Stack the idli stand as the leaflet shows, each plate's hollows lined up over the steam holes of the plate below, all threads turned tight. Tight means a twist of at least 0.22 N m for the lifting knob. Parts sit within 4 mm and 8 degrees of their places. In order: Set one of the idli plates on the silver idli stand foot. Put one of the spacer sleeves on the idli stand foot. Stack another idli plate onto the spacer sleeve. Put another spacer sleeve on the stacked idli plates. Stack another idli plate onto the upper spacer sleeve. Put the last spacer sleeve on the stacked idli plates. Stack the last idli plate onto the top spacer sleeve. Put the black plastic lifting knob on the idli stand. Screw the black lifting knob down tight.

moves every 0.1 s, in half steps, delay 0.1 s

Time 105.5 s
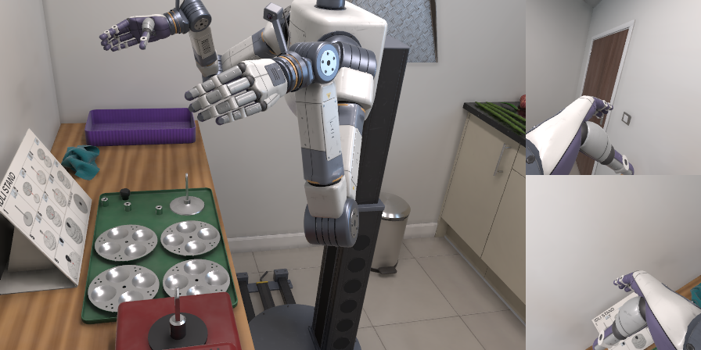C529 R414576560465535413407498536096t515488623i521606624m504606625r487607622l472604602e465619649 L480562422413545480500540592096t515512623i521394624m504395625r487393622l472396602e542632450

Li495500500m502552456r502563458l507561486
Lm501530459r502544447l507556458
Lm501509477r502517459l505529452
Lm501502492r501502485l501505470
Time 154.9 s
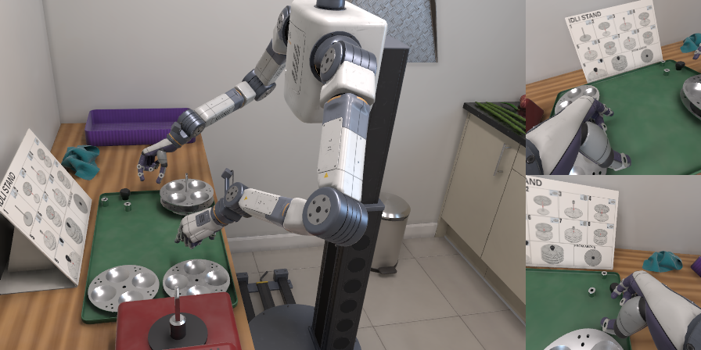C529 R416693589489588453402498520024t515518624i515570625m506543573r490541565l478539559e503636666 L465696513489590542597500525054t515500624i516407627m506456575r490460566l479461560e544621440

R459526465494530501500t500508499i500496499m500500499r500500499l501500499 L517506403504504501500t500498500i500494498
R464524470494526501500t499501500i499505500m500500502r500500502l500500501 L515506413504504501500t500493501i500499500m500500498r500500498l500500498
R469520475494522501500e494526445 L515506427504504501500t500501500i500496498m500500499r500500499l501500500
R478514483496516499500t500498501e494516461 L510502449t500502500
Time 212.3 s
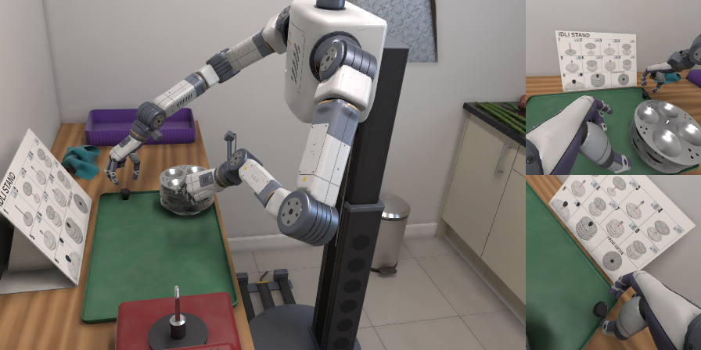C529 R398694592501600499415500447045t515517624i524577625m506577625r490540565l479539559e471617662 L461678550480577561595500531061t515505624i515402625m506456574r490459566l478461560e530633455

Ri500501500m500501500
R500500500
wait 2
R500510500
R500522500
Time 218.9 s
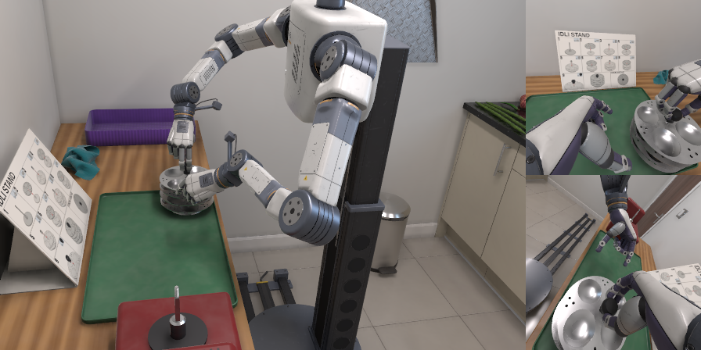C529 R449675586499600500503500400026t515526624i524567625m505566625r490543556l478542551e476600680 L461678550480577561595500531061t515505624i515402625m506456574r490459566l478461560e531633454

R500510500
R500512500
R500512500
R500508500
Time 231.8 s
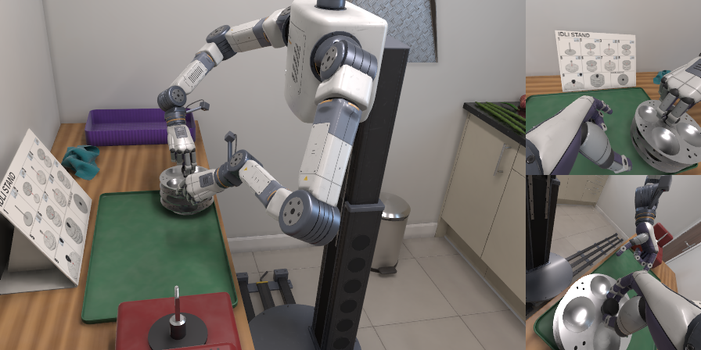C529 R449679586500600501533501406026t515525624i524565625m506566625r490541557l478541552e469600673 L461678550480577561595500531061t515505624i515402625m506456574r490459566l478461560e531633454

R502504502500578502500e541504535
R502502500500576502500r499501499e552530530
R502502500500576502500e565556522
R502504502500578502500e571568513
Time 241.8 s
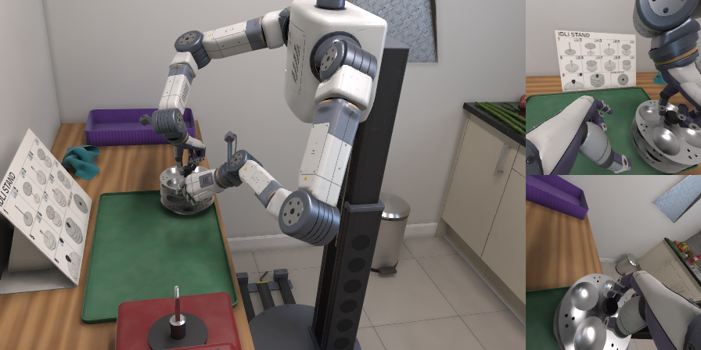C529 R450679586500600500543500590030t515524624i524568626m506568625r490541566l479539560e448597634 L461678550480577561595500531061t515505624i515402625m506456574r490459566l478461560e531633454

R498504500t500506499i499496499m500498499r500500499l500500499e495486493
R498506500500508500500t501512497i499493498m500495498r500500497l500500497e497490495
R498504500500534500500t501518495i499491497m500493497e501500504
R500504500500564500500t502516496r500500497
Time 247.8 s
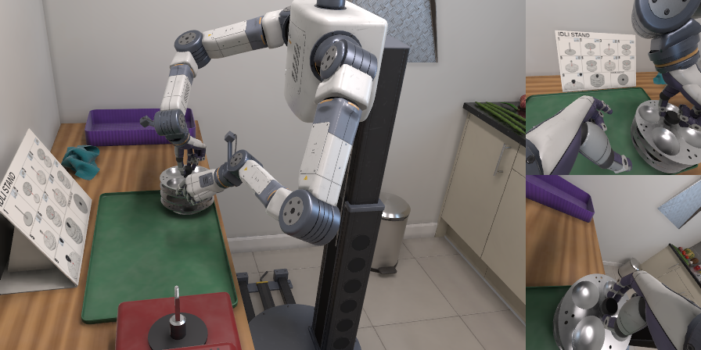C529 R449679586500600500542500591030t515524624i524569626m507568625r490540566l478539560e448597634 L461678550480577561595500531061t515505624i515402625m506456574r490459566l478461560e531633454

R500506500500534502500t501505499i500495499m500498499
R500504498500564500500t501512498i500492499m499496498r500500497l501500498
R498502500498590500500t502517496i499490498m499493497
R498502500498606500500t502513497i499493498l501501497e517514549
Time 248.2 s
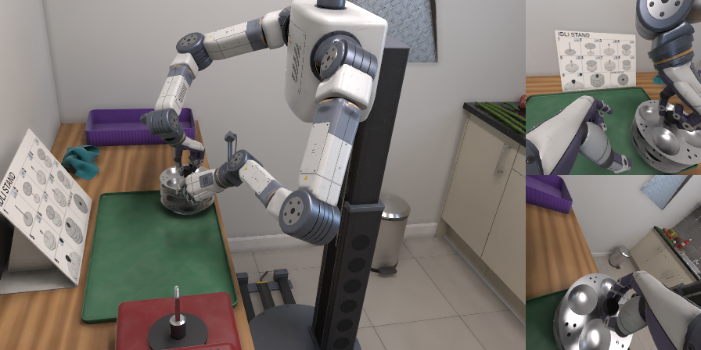C529 R449680586499600500568500573028t514525624i524568626m506567625r490540565l479539559e450599636 L461678550480577561595500531061t515505624i515402625m506456574r490459566l478461560e531633454

R500502500500614500500t502514496i499491498r500500497l501501497
R500502500500616500500t503515496i499490498m500492497
R500502500498616500500r500500497l500500498e536508582
R500502502498614500500r500501497l500500498
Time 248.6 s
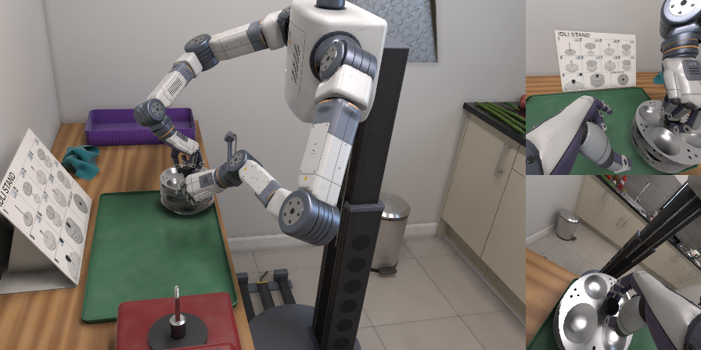C529 R449680586500600501600500500027t514525624i524567626m506566625r490540561l479540556e454603648 L461678550480577561595500531061t515505624i515402625m506456574r490459566l478461560e531633454

R500502502498614502500t502516496l500500498
R502502502500616502500e555494589
R502502502500614502500r500501497l500501498
R502502500498612500500
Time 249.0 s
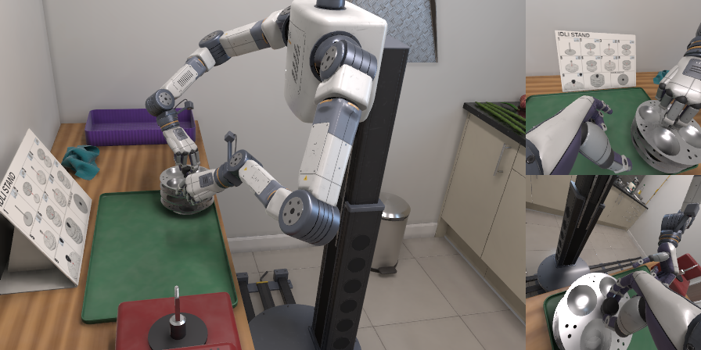C529 R449680586500600501568501426026t514525624i524567626m506566625r490541559l479540554e464603665 L461678550480577561595500531061t515505624i515402625m506456574r490459566l478461560e531633454

R502502500498598502500
R502502500500586502500t504516496r500501499l500501499
R502502500500578502500
R504502501498578502500e552526530
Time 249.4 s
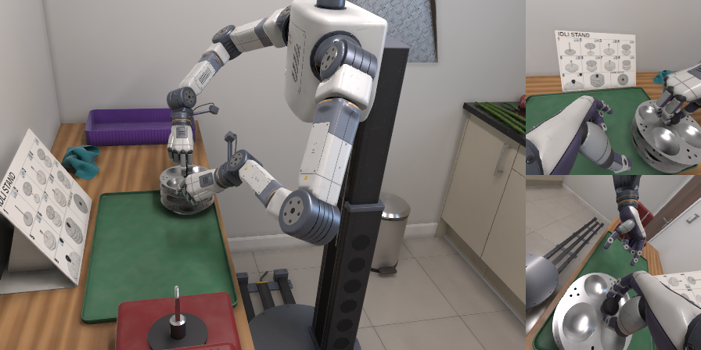C529 R449680586500600501499501400026t514525624i524567626m506566625r490542556l478542552e476600679 L461678550480577561595500531061t515505624i515402625m506456574r490459566l478461560e531633454

R504502499498578502500e569556525
R504502499500580500500
R504502499500586500500
R502502498502592502500
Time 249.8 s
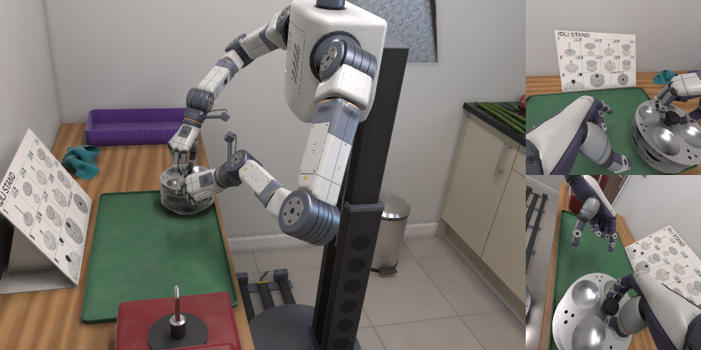C529 R449680586501600500451500413026t514525624i524567626m506566625r490542556l478542551e486608682 L461678550480577561595500531061t515505624i515402625m506456574r490459566l478461560e531633454

R502502498502600502500
R502502498500608502500t504514496i498492497m500495498r500501499
R502498498500590502500t502506499i499497499m500498499r500501500
R502496498502560502500t500499500i500501500m500501500r500499500
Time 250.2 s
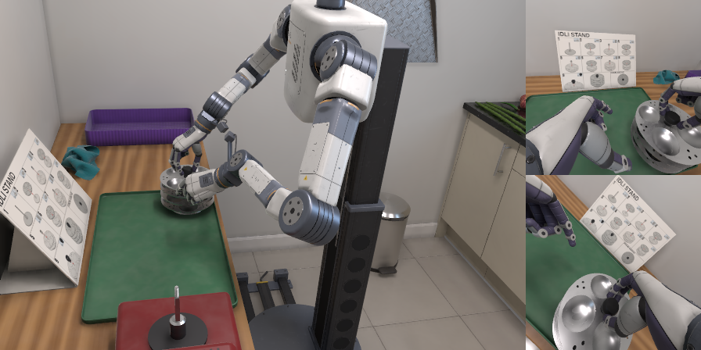C529 R449680587500600499404500472027t514525624i524567625m506567625r490543556l478542551e498628674 L461678550480577561595500531061t515505624i515402625m506456574r490459566l478461560e531633454

R501496496502532500500t500497500i500502500m500502500r500499500
Rt500495500i500504500m500504500
Rt501495500i500507500m500506500r500499504l501498502
Ri500505500l500499503
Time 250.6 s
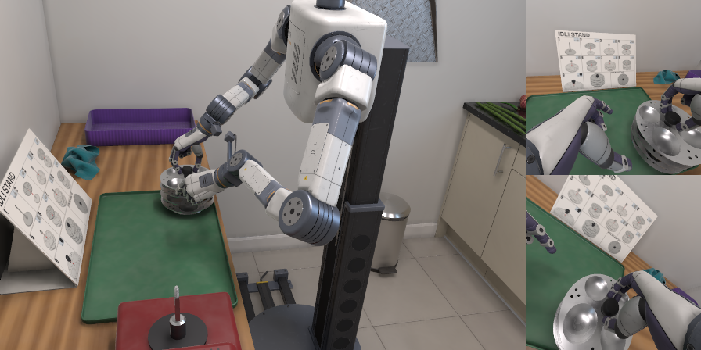C529 R449679586500600500401500486034t514521624i524570625m506570625r490542556l478542551e499632670 L461678550480577561595500531061t515505624i515402625m506456574r490459566l478461560e531633454

Rt501499500l501498506
R500500500500488500500r500499505
R500500500500470500500t501501500l500500503
R500500500500438500500r500500504l500500502
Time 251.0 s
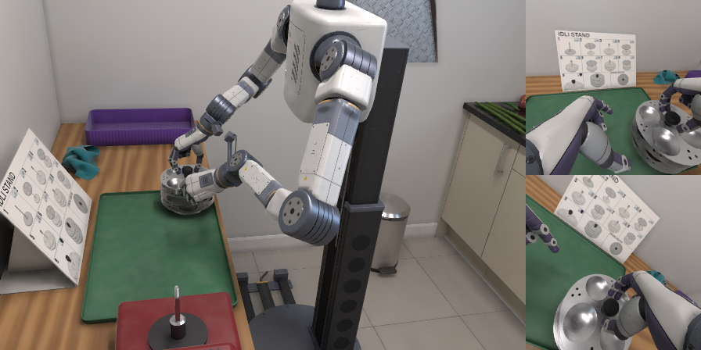C529 R449679586500600500402500480040t514519624i524574625m506574625r490540562l479539557e499631671 L461678550480577561595500531061t515505624i515402625m506456574r490459566l478461560e531633454

R500500500500408500500r500500502l500500502
R500500502500398500500r500500502
R500500502500402500500
R500500500500408498500
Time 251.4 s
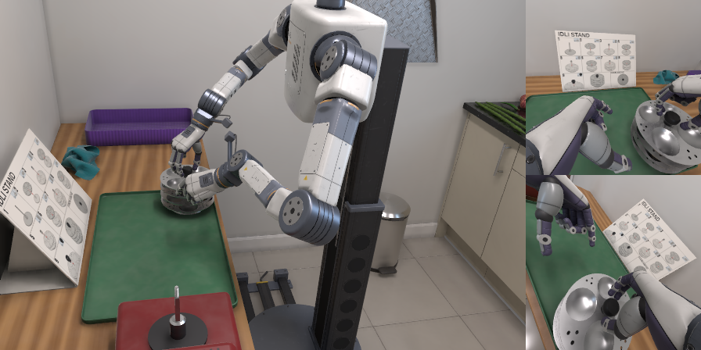C529 R450680586500600501432500427040t515520624i524574625m506574625r490540565l478539559e493618680 L461678550480577561595500531061t515505624i515402625m506456574r490459566l478461560e531633454

R498498500498414498500e439432503
R498498500498418500500e431432490
R498498502498420500500e434442480
R498500502500422498500
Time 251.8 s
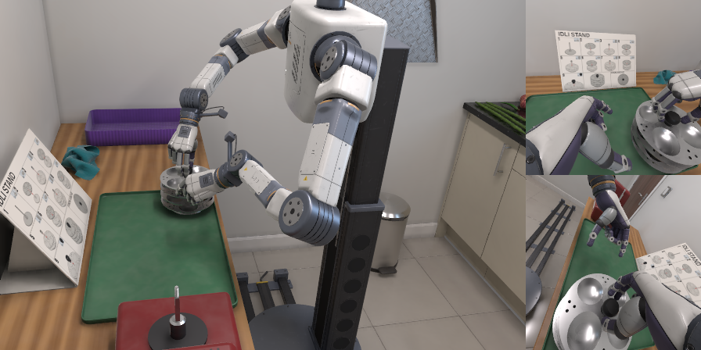C529 R450679586499600501494501400040t515520624i524574625m506574625r490540566l478539559e478601681 L461678550480577561595500531061t515505624i515402625m506456574r490459566l478461560e531633454

R498500500500422498500
R500500498500412498500
R500498498500398500500
R500498498500388500500e444512427
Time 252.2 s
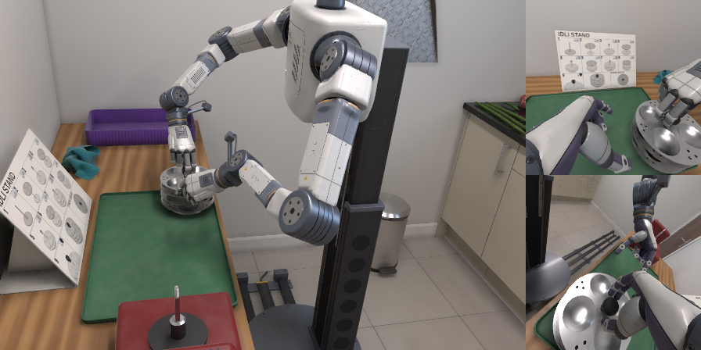C529 R449679586499600501554501416040t515520624i524574625m506574625r490540566l478539559e469602672 L461678550480577561595500531061t515505624i515402625m506456574r490459566l478461560e531633454

R500500498500386500500
R500500498500384498500
R500500500502384498500e447498407
R500500500502384500500
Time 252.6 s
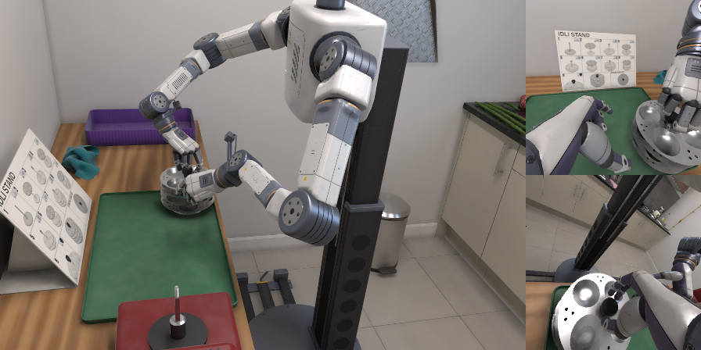C529 R450679586500600499596500472040t515520624i524574625m506574625r490540566l478539559e460603659 L461678550480577561595500531061t515505624i515402625m506456574r490459566l478461560e531633454

R498500500502384502500
R500500500502386500500e469488425
R498500500502384502500
R500502500502392502500t500505500i500495500m500495500
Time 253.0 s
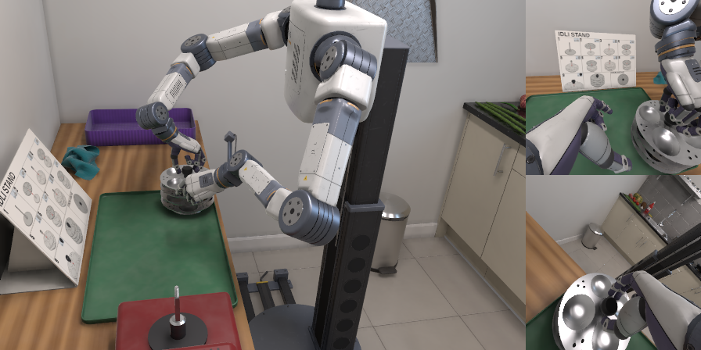C529 R450679586500600499586500551040t515520624i524574625m506574625r490540566l478539559e452602643 L461678550480577561595500531061t515505624i515402625m506456574r490459566l478461560e531633454

R500502500502406500500e482480457
R500500500502434500500i500495500m500495500e483470467
R500500500502468500500t500504500i500494500m500495500e487472478
Ri500494500m500498500
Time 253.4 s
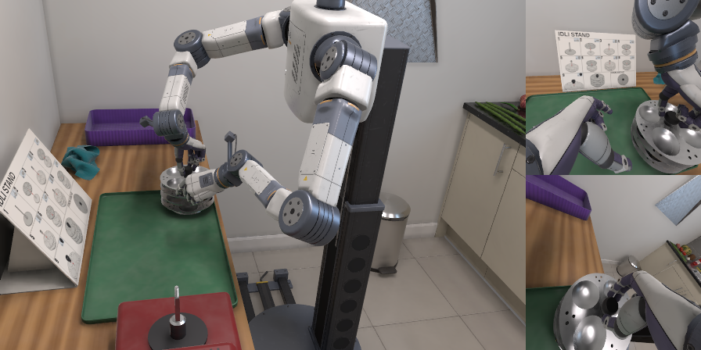C529 R450679586500600500543500590031t515524624i524570626m506569625r490540566l478539559e448597634 L461678550480577561595500531061t515505624i515402625m506456574r490459566l478461560e531633454

R500504500i499498499
R498506500500518500500t500509498i499496498m500496498r500501498l501500498
R498506500500546500500t501516496i499493498m500493497r500500497
R500504500498576502500t502516496i499492498m500492497l501500497e510514530
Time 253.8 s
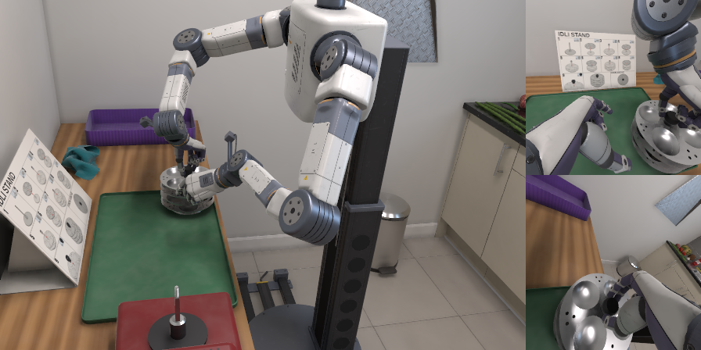C529 R449680586500600501550500587028t514525624i524568625m506568625r490540565l479539558e448596633 L461678550480577561595500531061t515505624i515402625m506456574r490459566l478461560e531633454

R500504500498600502500t503516496i499491498m500491497r500500497
R500504500498612500500r500500497l500500498
R500502500498616500500l500500498
R500504500500618500500r500500497l500500498
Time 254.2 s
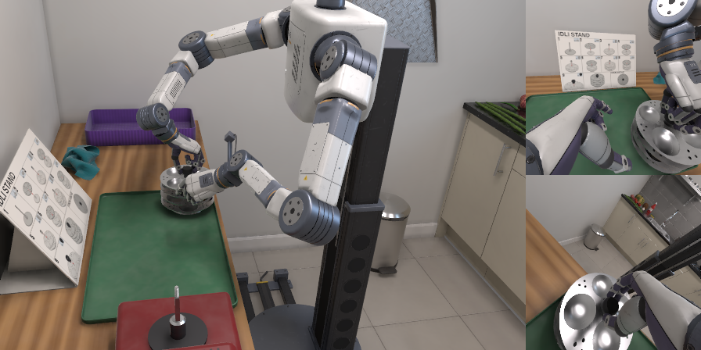C529 R449680586499600500594501534027t515526624i524567625m507567625r491540561l479539556e451599641 L461678550480577561595500531061t515505624i515402625m506456574r490459566l478461560e531633454

R500504500500618500500
R500502500498618500500r500501497l500501498
R500502500498616500500e551498591
R500504500498616500500
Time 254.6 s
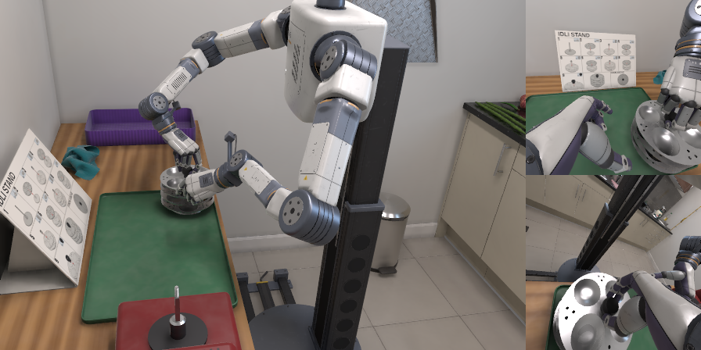C529 R449680586499600501584501445027t515526624i524567625m507567625r491541558l479540553e462602662 L461678550480577561595500531061t515505624i515402625m506456574r490459566l478461560e531633454

R500504500498618500500t503517495m499493498r499501498l500501498
R502502500498610502500e552484571
R502504500498594502500
R500504500498582500500
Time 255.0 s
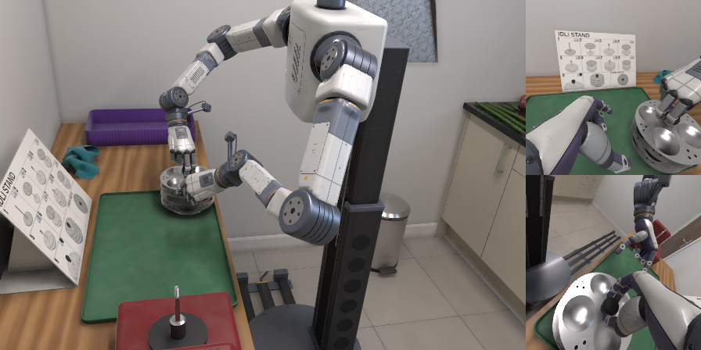C529 R449680586499600501523501403026t515525624i524567625m506567625r490542556l478541551e472599676 L461678550480577561595500531061t515505624i515402625m506456574r490459566l478461560e531633454

R502504498498578500500r500502500e544514533
R502504498500578500500e558540529
R502502498498578500500e570564519
R502504498498582500500e572572509
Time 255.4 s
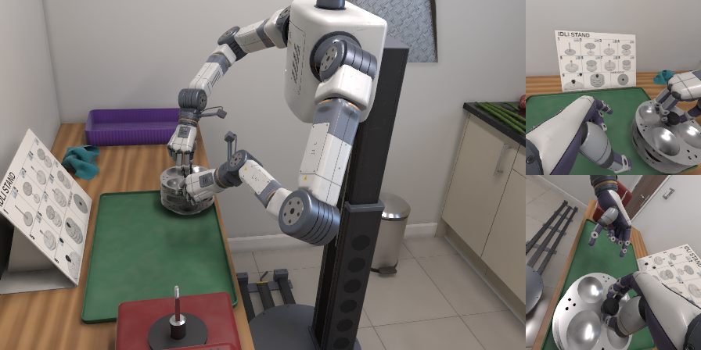C529 R449680586500600501475501403026t514525624i524566625m506566625r490543556l478541551e479602681 L461678550480577561595500531061t515505624i515402625m506456574r490459566l478461560e531633454

R502504498500588500500
R500504498500594500500
R500504498500604502500
R500502498500608502500t504513497i499495499m500495499
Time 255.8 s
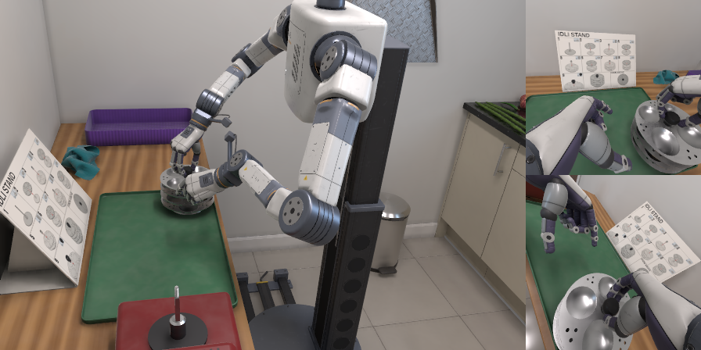C529 R449680586500600500423500436026t514525624i524566625m506567625r490543556l478541551e492616681 L461678550480577561595500531061t515505624i515402625m506456574r490459566l478461560e531633454

R500500498500586502500t501505500i500498500m500498500
R500498498500558500500t500499500i500501500m500501500
R498498500500530500500t500497500i500503500m500503500
Rt501496500i500505500m500504500
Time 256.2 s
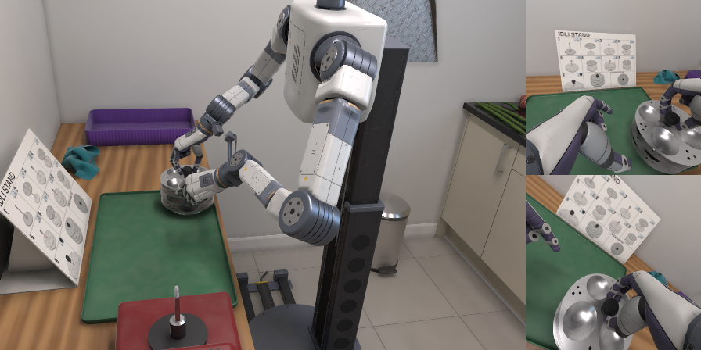C529 R450680586500600500401500485029t513524624i525567625m506568625r490543556l478541551e499631671 L461678550480577561595500531061t515505624i515402625m506456574r490459566l478461560e531633454

R500498502
Rm500502500
R500500500502496500500t501499500i500502500m500502500r500498503l500500503
R500502500502484500500i499502500r500499503l500499503 L495500503500504500500
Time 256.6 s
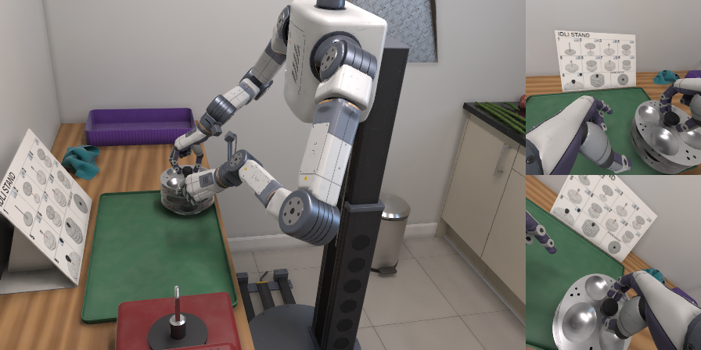C529 R449679586500600500401500486036t514521624i525572625m506572625r490543557l478541552e500632670 L461678550480577561595500531061t515505624i515402625m506456574r490459566l478461560e531633454

R500504500500466500500t501499500m500502500r500498506l501498506 L491500509498510500500
R498502500500438500500r500499503e474440549 L483500516496518499500
R498502502500412500500l500500503 L479500521496524501500
R497500504500402498500r500500502l500500502 L472500524496530501500
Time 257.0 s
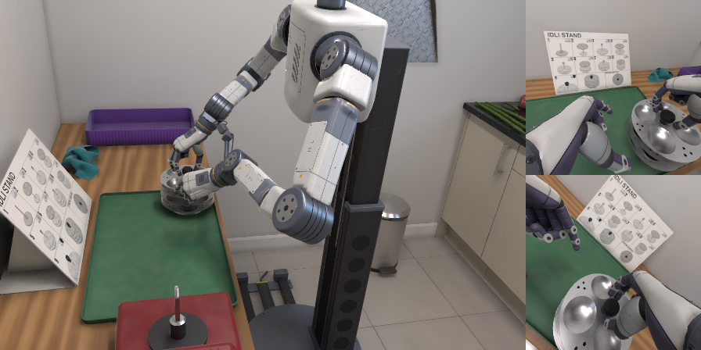C529 R449680586499600501411500455039t514520624i524573625m506574625r490541562l479539557e497626675 L459678552486578561598500522061t515505624i515402625m506456574r490459566l478461560e527632454

R500500502498402498500l500500502 L472502526496532499500
R500498500498408500500m501500500r500500502 L470500526496532499500
R498498500498414500500r500500502 L474500522496530501500
R498498500498420500500r500500502e443448489 L476498523496528501500
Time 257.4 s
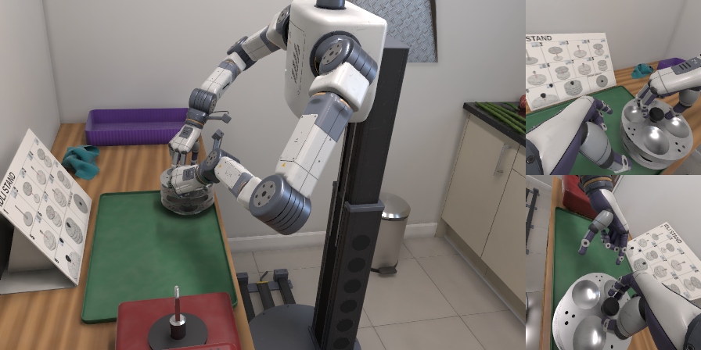C529 R450680586499600501466501406039t514520624i524573625m506574625r490541564l478539559e485607682 L453678558501580560600501497061t515505624i515402625m506456574r490459566l478461560e513625455

R498498500500424498500 L476498523496526501500
R500500500500424498500r500499501 L474500522496526499500
R500500500500416498500r500499501 L474500524496530499500
R500500500498404500500 L472500528494534501500e411430527
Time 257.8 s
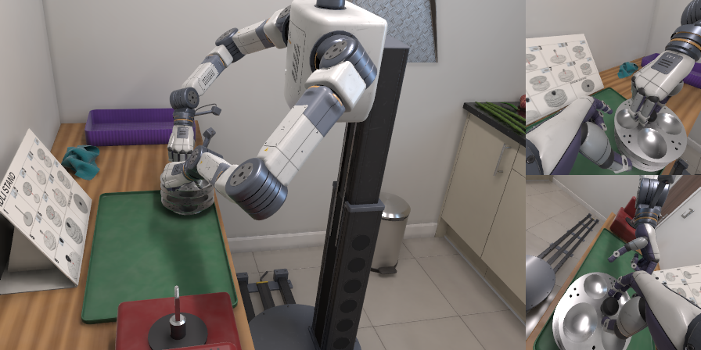C529 R449680586499600501521501402039t514520624i524573625m507574625r490540566l478539559e475603677 L449678563512581557597501477061t515505624i515402625m506456574r490459566l478461560e499616458

R500498498498404500500 L469500532494534501500
R500500498500414498500 L469500532494534499500
R500500498500438498500 L472498528494532499500
R502500500500470500500t501501500i500499500m500498500 L476498525496528501500
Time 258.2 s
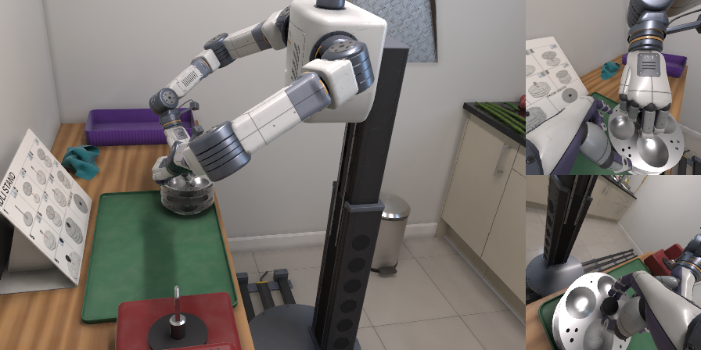C529 R449680586500600500573500431039t514520624i524573625m507574625r490540566l478539559e467606667 L443678569525584549589500454061t515505624i515402625m506456574r490459566l478461560e480598468

Rt501505500i500495500m500495500 L483504522496522501500
Rm500495500 L493512521498516502500
R500500500i500495500m500495500 L501518518498508500500
Rt500504500i500495500m500494500 L506522515
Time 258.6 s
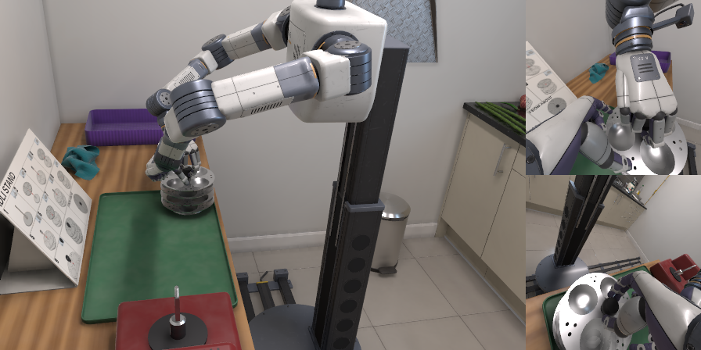C529 R449680586500600500575500434031t515524624i524569625m507570626r490540566l478539559e466606666 L441680573530585544583500444061t515505624i515402625m506456574r490459566l478461560e472587479

Rt500501500i500498500m500499500 L505516509
Rt500510498i499495499m499495498r500500499 L504508503
Rt501521494i499491497m499491496r500500497l500500497
Rt502528490i498487496m499487494l501500497
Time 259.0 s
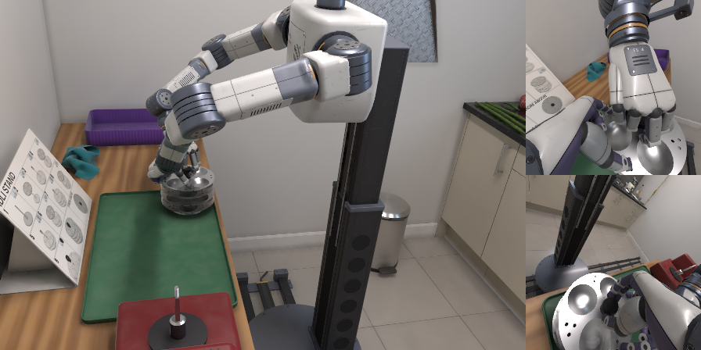C529 R449680586500600500575500434027t516525624i524567625m506568625r490540565l478539559e466606666 L442683575530585544582500443061t515505624i515402625m506456574r490459566l478461560e471590482

Rt502527491r500500497
R498502498t502527491i498486496m500486495r500500497l501501498 L500502500
R500506498l501501498 L500508500500502500500
R500508498500520500500r500500497l500500498 L500512500
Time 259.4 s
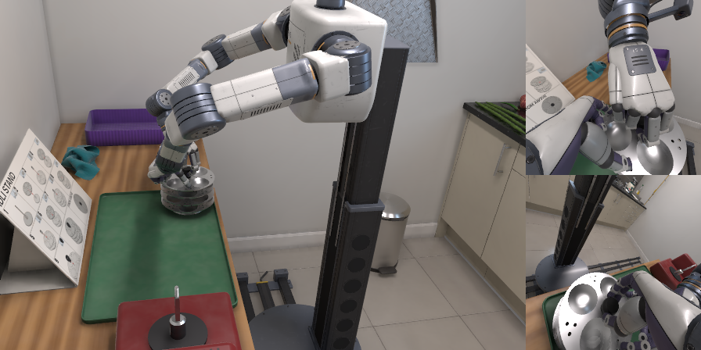C529 R449680586500600500575500433026t516526624i524567625m506567625r490540561l479540555e466606666 L442683575530585544582500443061t515505624i515402625m506456574r490459566l478461560e471590482

R498508500500550500500r500500497l500500498 L498514500
R498508500500576500500e535488550 L500514500
R498508500500592500500r500501497l500501498 L500518500t499499501
R498508500500594500500 L500520500i499500500
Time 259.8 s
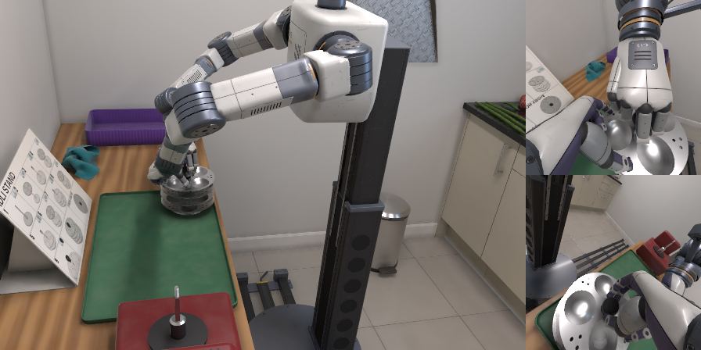C529 R449680586500600500544501410025t514526624i524566625m507567625r490540559l479540553e471605672 L442684575530585544582500443062t516506624i516402625m506456574r490459566l478461560e471590483

R498508500498592500500e548502544 Lt497497501
R496506499498588500500t508527491r499501499l500501499e562530534 Li498500500
R496506499498586500500e575556523 L502518498498498500500
R496508501500588500500t510528491r499501499l500501499 Lt496496500i497499499
